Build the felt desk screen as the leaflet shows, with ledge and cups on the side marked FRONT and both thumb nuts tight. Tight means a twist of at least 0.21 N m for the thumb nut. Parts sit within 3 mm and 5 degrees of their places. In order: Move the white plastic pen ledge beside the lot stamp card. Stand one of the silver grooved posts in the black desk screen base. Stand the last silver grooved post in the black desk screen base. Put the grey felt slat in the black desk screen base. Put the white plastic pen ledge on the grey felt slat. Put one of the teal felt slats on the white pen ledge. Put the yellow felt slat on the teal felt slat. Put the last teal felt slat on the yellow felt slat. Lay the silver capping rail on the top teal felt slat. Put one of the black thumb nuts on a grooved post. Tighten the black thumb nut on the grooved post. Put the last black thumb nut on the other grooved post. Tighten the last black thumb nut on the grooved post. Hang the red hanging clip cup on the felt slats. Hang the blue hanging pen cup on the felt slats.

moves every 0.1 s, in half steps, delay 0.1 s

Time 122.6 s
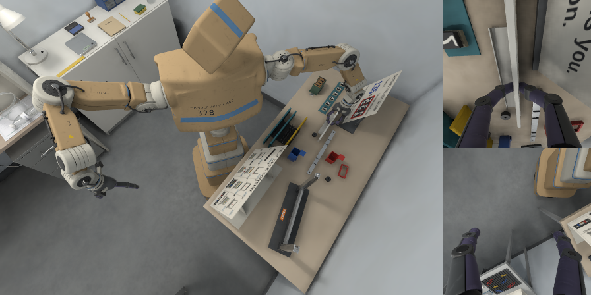C565 R385702296500600500597500525126t500426646i500574647e371615347 L654779414484597480577499436002t500509645i500490646e623668432

L502448499498502501500e494480529
L507440496497504502500e498480517
L517428490496506505500
L525422483495506507500
L523430484495506507500
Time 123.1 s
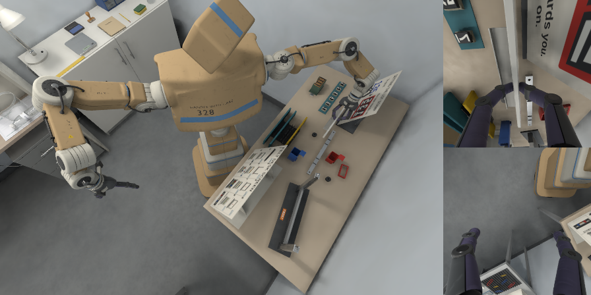C565 R385702296500600500597500525126t500426646i500574647e371615347 L658763412481596478575499434002t500508645i500490646e623664435

L517444486497506506500
L508462491498504504500
L501478495
L499488498
hold
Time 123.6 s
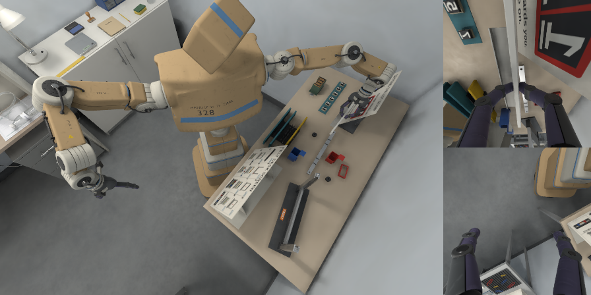C565 R385702296500600500597500525126t500426646i500574647e371615347 L661754409478595476573500432002t500508645i500490646e624665429

L498496501499500503500
hold
hold
hold
hold
hold
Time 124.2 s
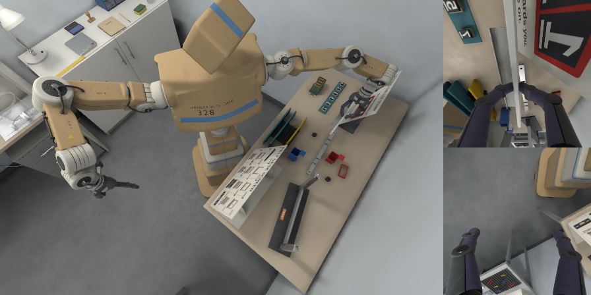C565 R385702296500600500597500525126t500426646i500574647e371615347 L661754409477594476573500432002t500508645i500490646e625666426

B501497502
B505487505
B510474509
B514461514
L489492497501500497500 B518451518
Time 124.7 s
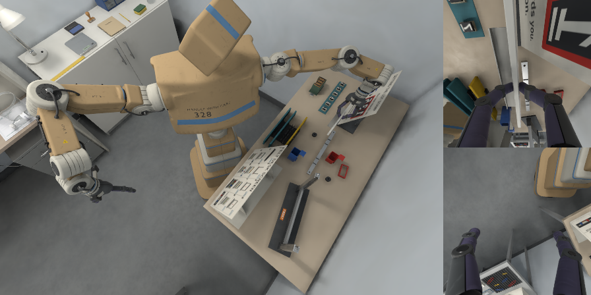C565 R379702287500600500596500527126t500426646i500574647e363615337 L653754408478594476575501434002t500508645i500490646e615666424

B520446519
B521445519
B520446519
B517454517
B513463513
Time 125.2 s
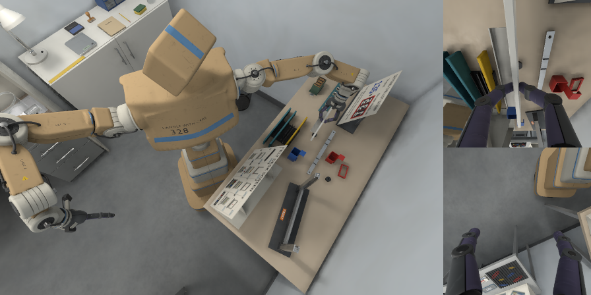C565 R363703262500600500594500534126t500426646i500574647e344615312 L627754402480595475579500439002t500508645i500490646e589666416

B508478508
B504490504
hold
hold
hold
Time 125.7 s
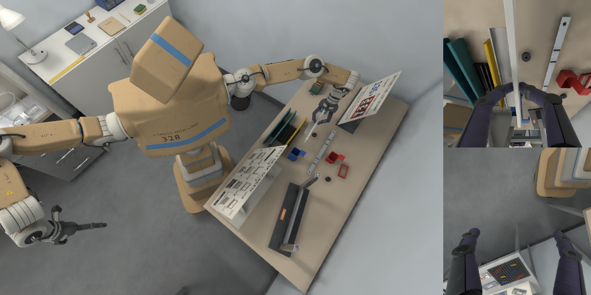C565 R361702257500600500594500535126t500426646i500574647e340615307 L622754401480595474580500440002t500508645i500490646e584666415

hold
hold
hold
hold
L489492481
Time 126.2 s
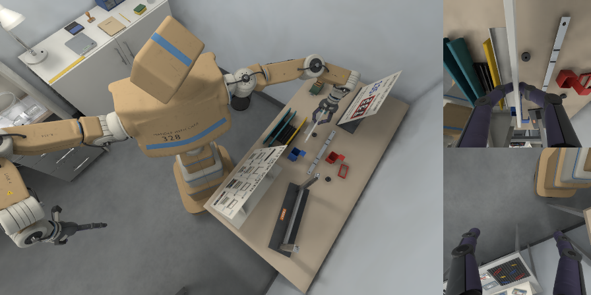C565 R360702257500600500594500535126t500426646i500574647e340615307 L622754401481595474580500440002t500508645i500490646e584666415

L479484457501500502500
L470476430503498503500
L461472412503498503500
L458470405503500503500
L457470401502500505500
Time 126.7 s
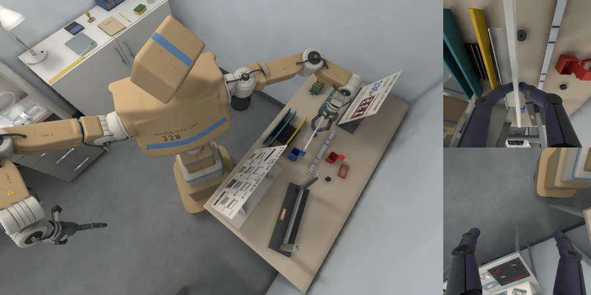C565 R360702257500600500594500535126t500426646i500574647e340615307 L616750384479595476581503441002t500508645i500490646e583663418

L455470397502498505500
L454468400502498504500
L450462406502496504500
L446456412503494501500
L441448419501492497500t500470481i500545464
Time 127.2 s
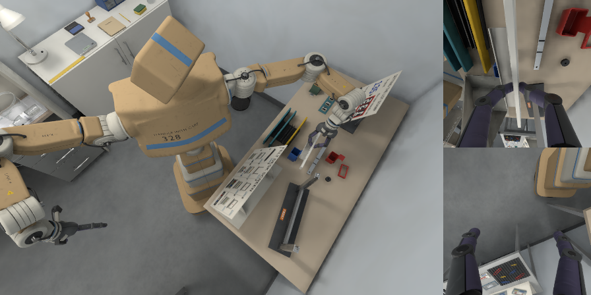C565 R360702257500600500594500535126t500426646i500574647e340615307 L602740355477595478582507444002t500508645i500490646e585663410

L435442421500490496500
L434440424500490496500
L435440426503490497500
L433440427502488495500
L438438429502488495500
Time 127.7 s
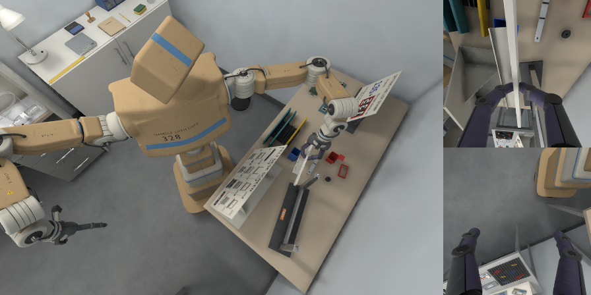C565 R360702257500600500594500535126t500426646i500574647e340615307 L586725334485596478588503452002t500509645i500490646e586658401

L438440424500490496500e497446427
L445442419500490496500e490436422
L457448412e480434410
L473452403500496500500e469430404
L486458397e457432403
